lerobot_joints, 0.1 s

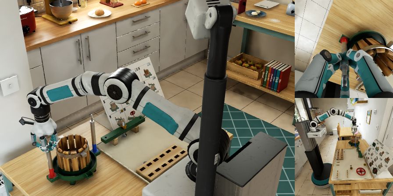R joints -19 58 59 0 64 134, 723 229 209, 0 0 -100, -43 -90 0, 14, tips 0 -14 145, 12 -8 146, 13 10 145, -5 14 145, -14 -1 145. Torso joints 864. Base. Camera -493 864 1251, 60 -61 -52, -72 -70 0
{"j1.pos": -18.9, "j2.pos": 57.7, "j3.pos": 58.7, "j4.pos": 0.2, "j5.pos": 63.6, "j6.pos": 134.3, "grip.pos": 9, "thumb_x.pos": 0.0, "thumb_y.pos": -13.6, "thumb_z.pos": 145.4, "index_x.pos": 12.3, "index_y.pos": -8.1, "index_z.pos": 146.0, "middle_x.pos": 12.6, "middle_y.pos": 9.7, "middle_z.pos": 145.2, "ring_x.pos": -5.2, "ring_y.pos": 14.3, "ring_z.pos": 145.3, "little_x.pos": -13.7, "little_y.pos": -1.1, "little_z.pos": 145.5, "t1.pos": 863.5, "forward.pos": 0.0, "left.pos": 0.0, "turn_left.pos": 0.0}

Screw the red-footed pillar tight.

{"j1.pos": -18.8, "j2.pos": 57.7, "j3.pos": 58.4, "j4.pos": 0.2, "j5.pos": 63.9, "j6.pos": 135.7, "grip.pos": 6, "thumb_x.pos": 1.0, "thumb_y.pos": 6.4, "thumb_z.pos": 132.4, "index_x.pos": -12.7, "index_y.pos": 14.9, "index_z.pos": 122.0, "middle_x.pos": -14.4, "middle_y.pos": -6.3, "middle_z.pos": 123.2, "ring_x.pos": 1.8, "ring_y.pos": -16.7, "ring_z.pos": 123.3, "little_x.pos": 18.3, "little_y.pos": -7.1, "little_z.pos": 123.5, "t1.pos": 863.6, "forward.pos": -0.1, "left.pos": -0.1, "turn_left.pos": 0.0}
